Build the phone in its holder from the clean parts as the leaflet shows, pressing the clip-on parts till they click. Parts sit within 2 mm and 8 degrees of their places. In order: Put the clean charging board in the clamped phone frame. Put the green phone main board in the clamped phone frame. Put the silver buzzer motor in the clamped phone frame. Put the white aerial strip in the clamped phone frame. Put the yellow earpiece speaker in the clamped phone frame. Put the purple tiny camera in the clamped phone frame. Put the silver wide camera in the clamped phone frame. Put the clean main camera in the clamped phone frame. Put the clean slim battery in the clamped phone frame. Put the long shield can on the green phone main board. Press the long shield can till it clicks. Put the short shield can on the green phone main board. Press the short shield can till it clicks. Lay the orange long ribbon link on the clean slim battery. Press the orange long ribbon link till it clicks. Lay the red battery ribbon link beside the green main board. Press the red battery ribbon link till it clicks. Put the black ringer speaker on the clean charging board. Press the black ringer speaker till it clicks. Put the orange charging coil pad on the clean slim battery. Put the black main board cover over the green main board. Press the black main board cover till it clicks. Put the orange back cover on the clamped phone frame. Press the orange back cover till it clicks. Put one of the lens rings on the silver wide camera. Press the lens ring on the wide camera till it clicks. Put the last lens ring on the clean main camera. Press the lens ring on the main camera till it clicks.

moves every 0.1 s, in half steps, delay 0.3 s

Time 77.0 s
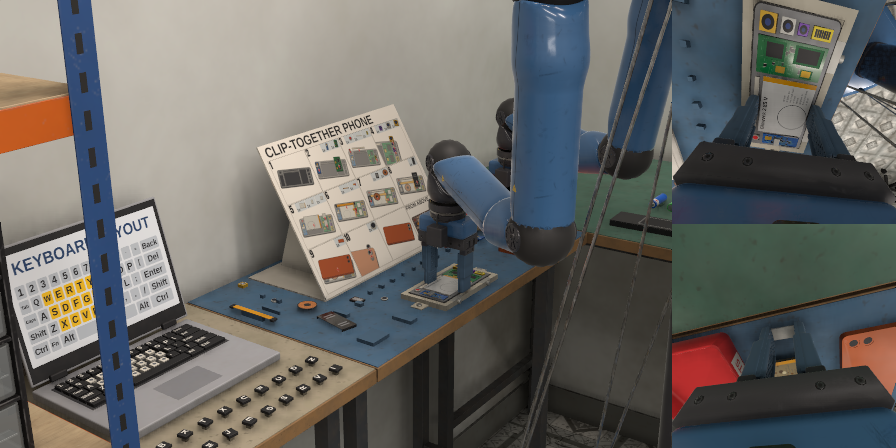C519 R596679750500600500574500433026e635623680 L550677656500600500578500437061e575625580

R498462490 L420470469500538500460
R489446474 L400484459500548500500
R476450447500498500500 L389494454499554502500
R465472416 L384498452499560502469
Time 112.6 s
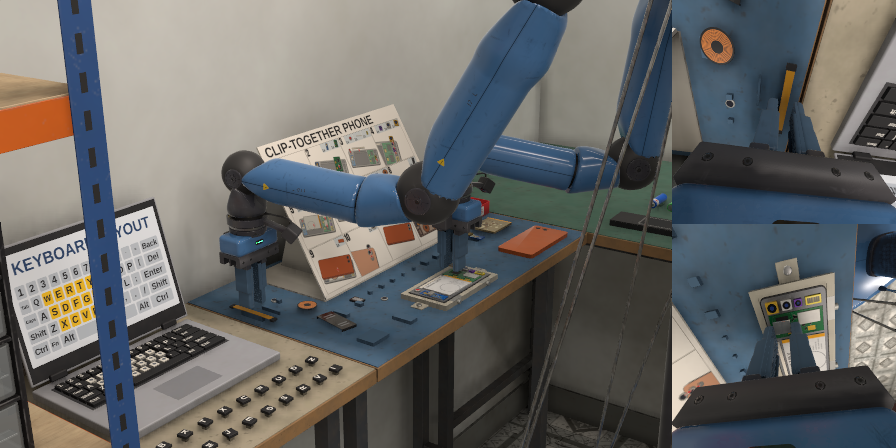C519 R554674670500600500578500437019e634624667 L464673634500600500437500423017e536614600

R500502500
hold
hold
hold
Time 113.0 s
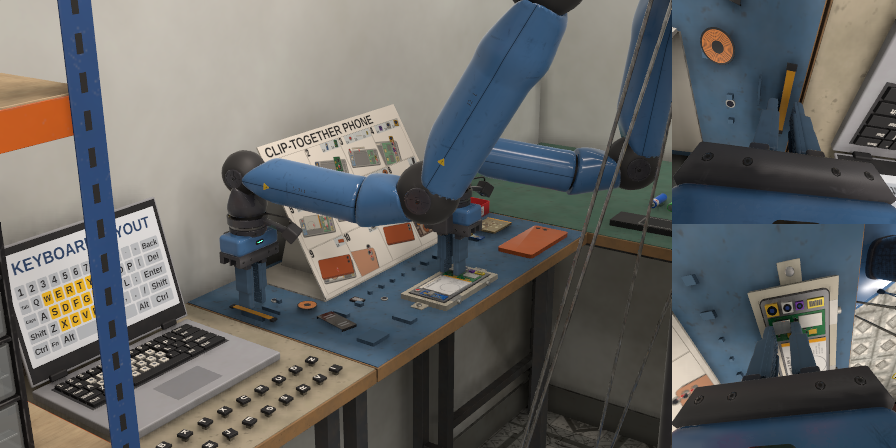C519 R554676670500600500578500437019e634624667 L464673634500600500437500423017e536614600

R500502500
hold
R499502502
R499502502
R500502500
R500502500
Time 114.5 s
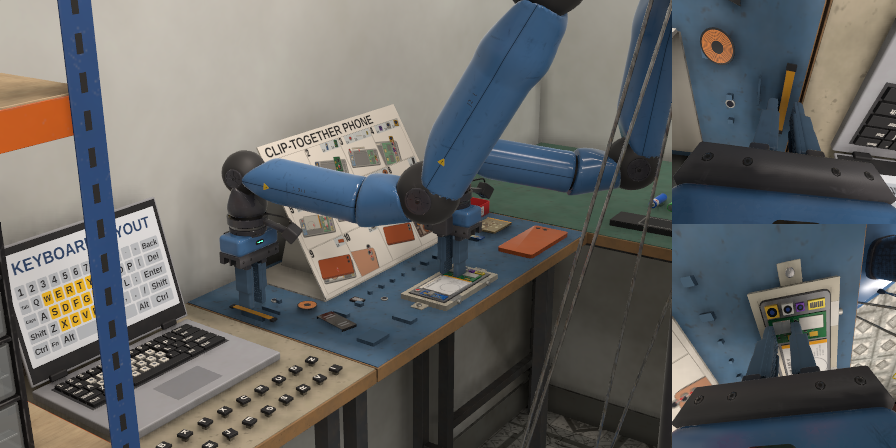C519 R554676670501600500578499437019e634624667 L464673634500600500437500423017e536614600

hold
R499500502502500501510
hold
hold
hold
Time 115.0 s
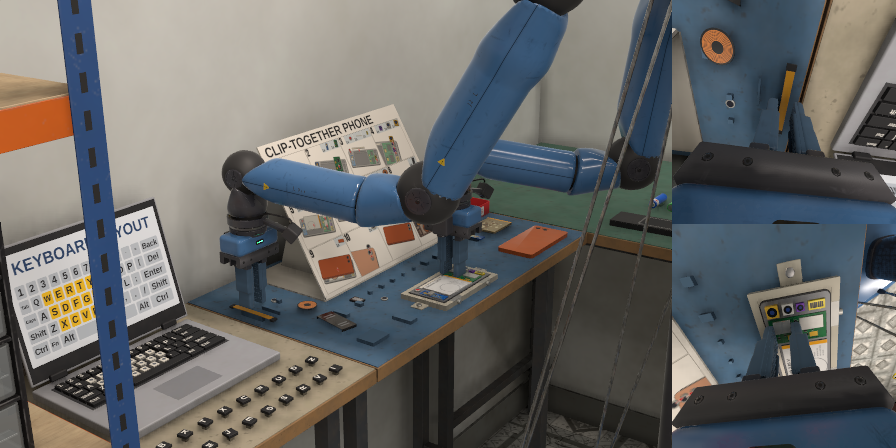C519 R554676670501600500578499437019e634624667 L464673634500600500437500423017e536614600

R503502497
R503502497498500499493
hold
hold
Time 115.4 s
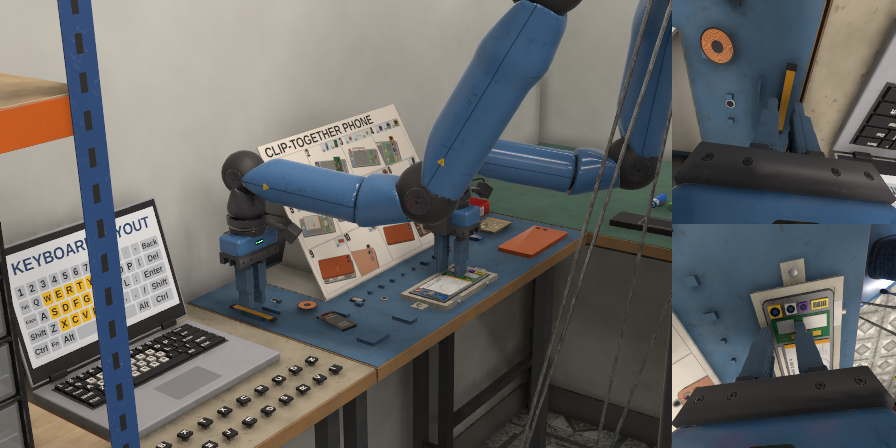C519 R554676670500600501578500437029e634624667 L464673634500600500437500423017e536614600

R503500499
hold
hold
hold
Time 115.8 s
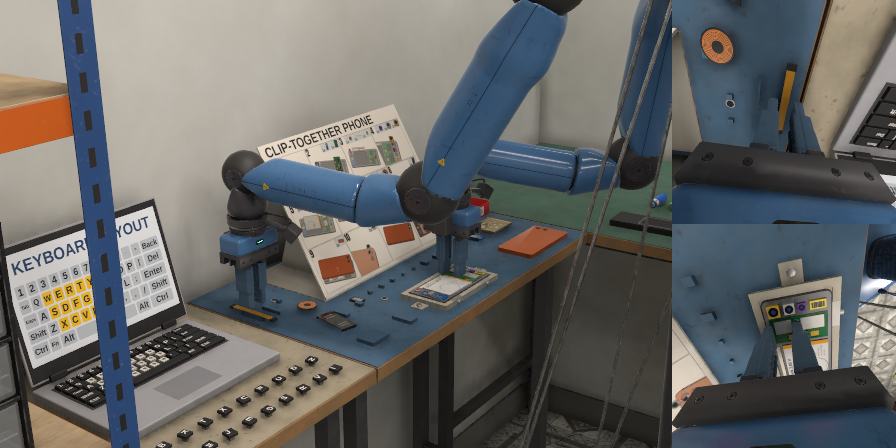C519 R554676670500600500578500437022e634624667 L464673634500600500437500423017e536614600

hold
hold
R501498498
R501494498
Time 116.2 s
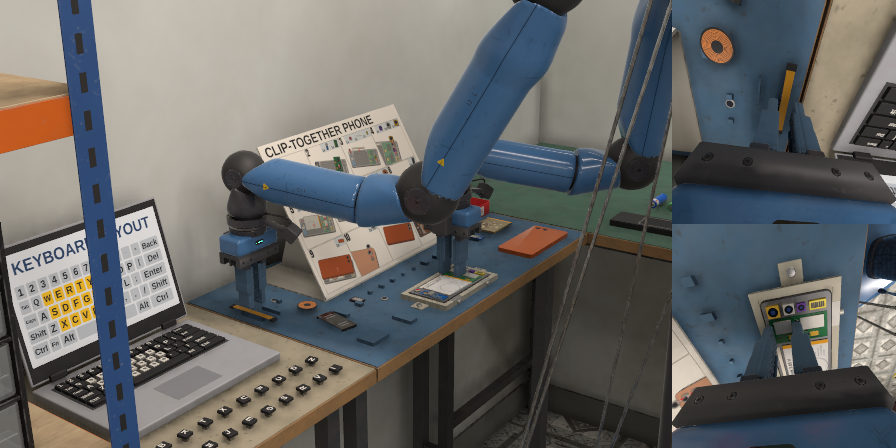C519 R554676670500600500578500437022e634624667 L464673634500600500437500423017e536614600

R503492499500500500505
R502494501
R500496500
R498496499
hold
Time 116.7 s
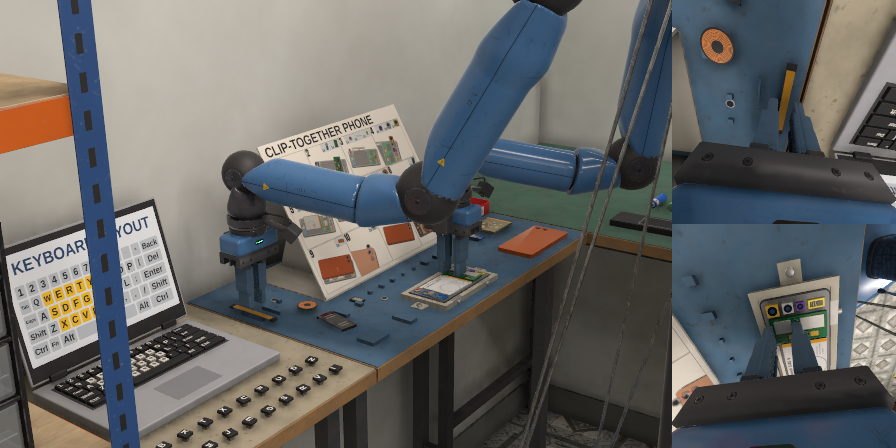C519 R555676670500600500578500437022e634624667 L464673634500600500437500423017e536614600

hold
hold
hold
hold
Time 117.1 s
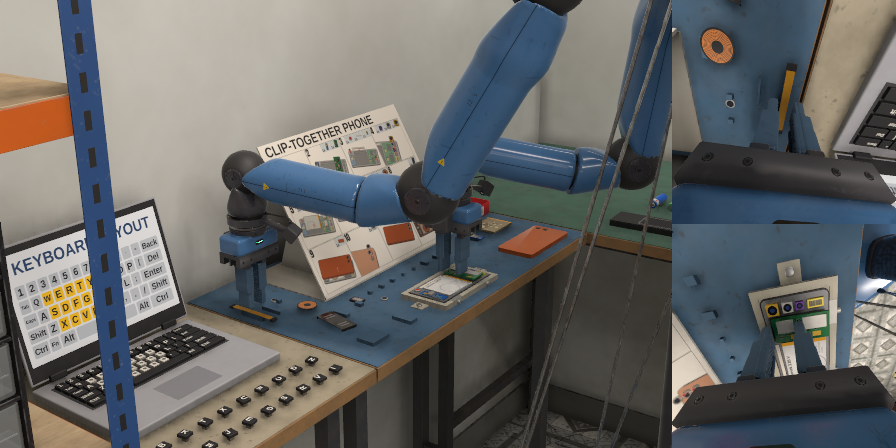C519 R554675670500600500578500437027e634624667 L464673634500600500437500423017e536614600

R502500501500500500495
hold
hold
hold
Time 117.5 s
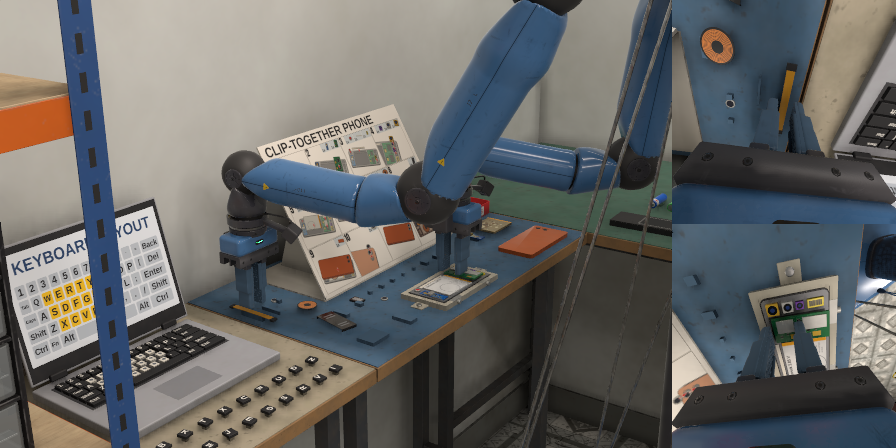C519 R554675670500600500578500437027e634624667 L464673634500600500437500423017e536614600

hold
hold
hold
R498500499
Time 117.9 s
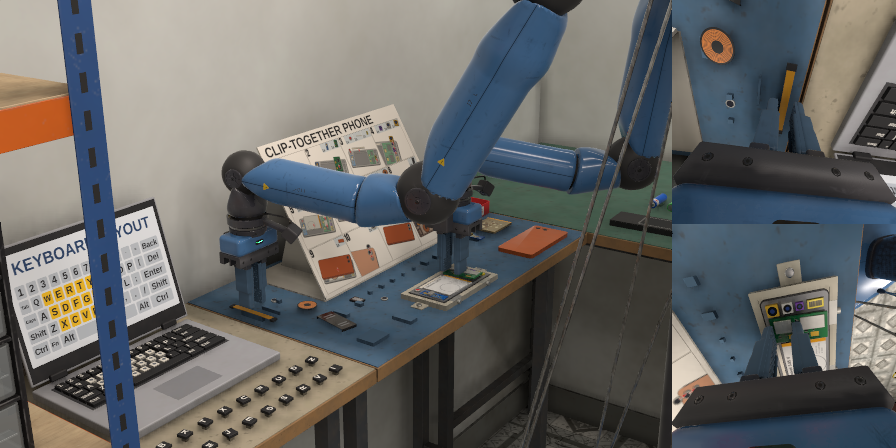C519 R555675670500600500578500437022e634624667 L464673634500600500437500423017e536614600

R498502499
R500502500
hold
hold
hold
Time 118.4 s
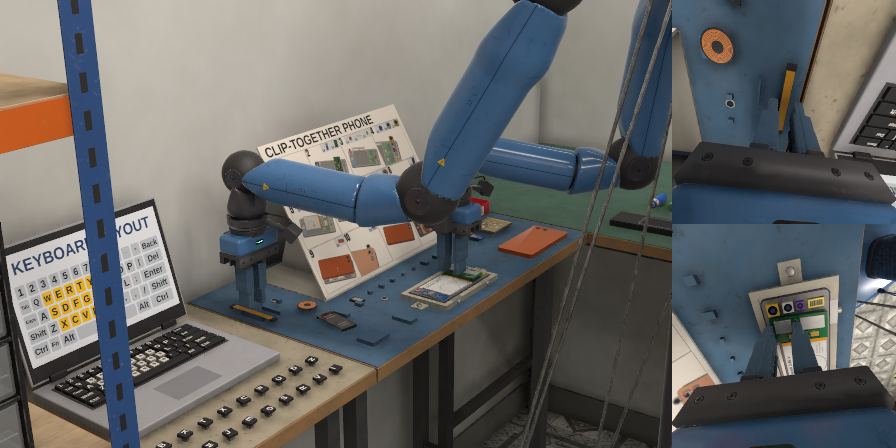C519 R554675670500600500578500437022e634624667 L464673634500600500437500423017e536614600

R500502500
hold
R500502500
R500502500
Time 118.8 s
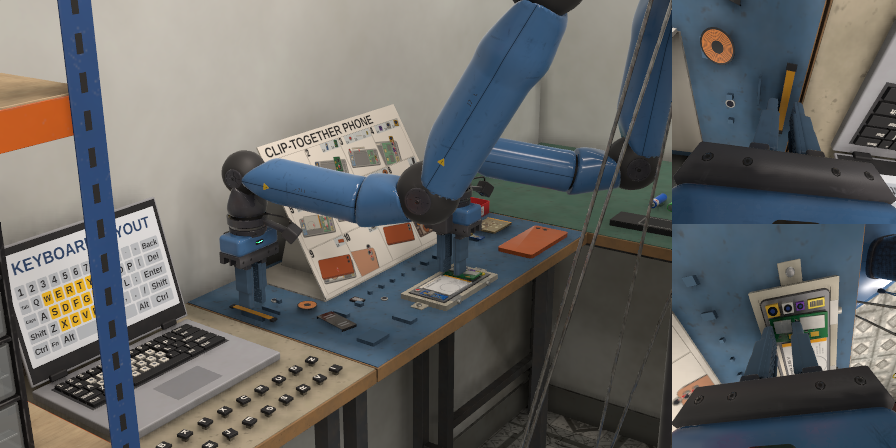C519 R554676670500600500578500437022e634624667 L464673634500600500437500423017e536614600

R500502500
R500502500
R500502500
R500502500
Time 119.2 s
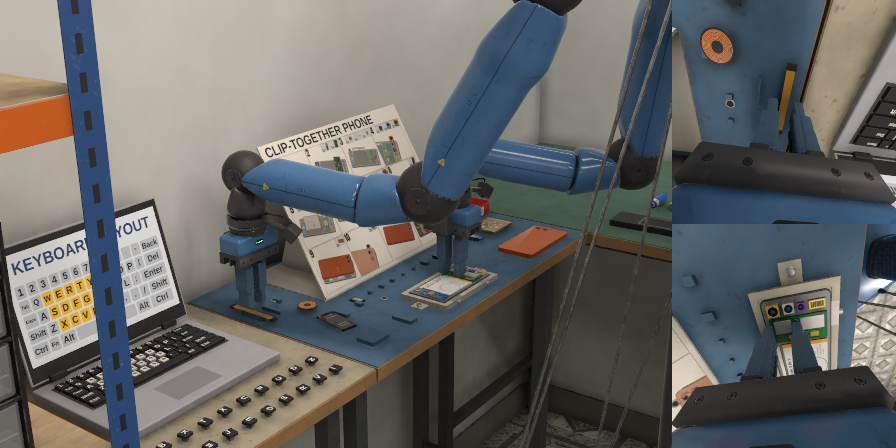C519 R554676670500600500578500437022e634624667 L464673634500600500437500423017e536614600

hold
hold
R500502500500500500494
hold
hold
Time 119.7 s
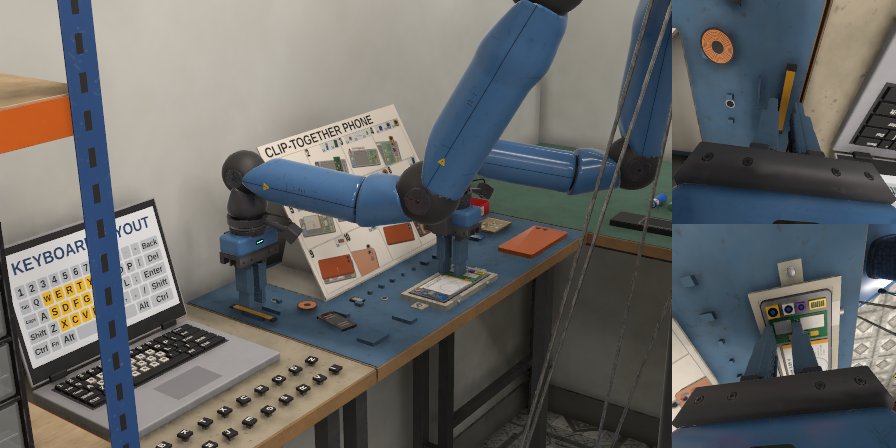C519 R554676670500600500578500437022e634624667 L464673634500600500437500423017e536614600

hold
hold
hold
R499502502500500500496
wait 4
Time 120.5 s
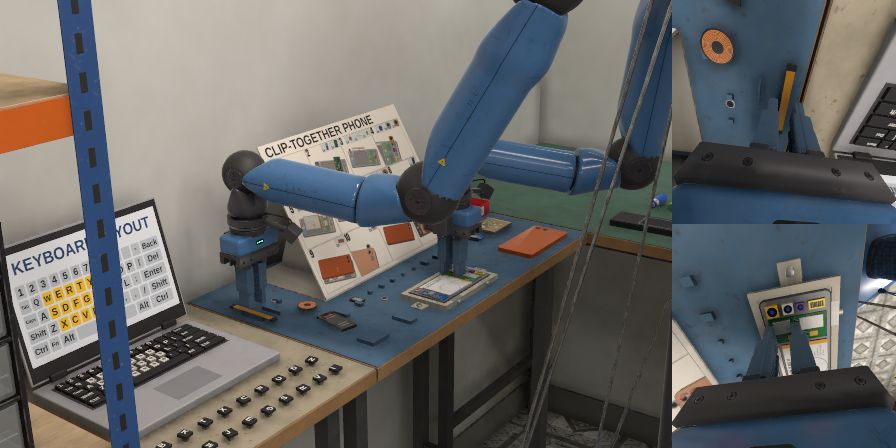C519 R554676670500600500578499437019e634624667 L464673634500600500437500423017e536614600

hold
R499500502
hold
R499498502
hold
R500498500
R500496500
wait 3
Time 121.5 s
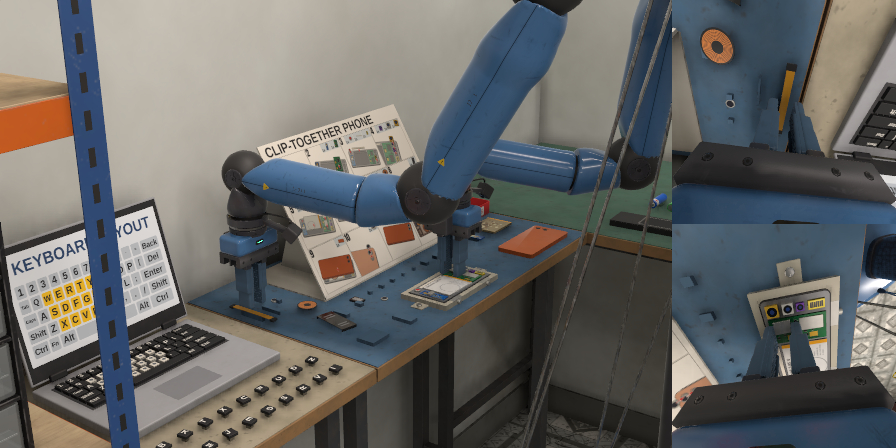C519 R554676670500600500578499437019e634624667 L464673634500600500437500423017e536614600

R500500500502500501492
hold
R503500499
hold
